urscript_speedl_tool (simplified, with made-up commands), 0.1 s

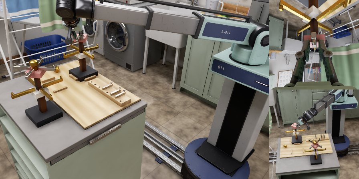R -249 388 1073, 1 75 66, -100 -1 2, 20. Base. Camera 635, 2 53 85, 100 -4 0

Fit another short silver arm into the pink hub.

speedl(in_tool([-0.052, 0.000, -0.060, 0.00, 0.00, 0.00]), a=5)
rq_move(202)
set_base([0.000, 0.000, 0.00])
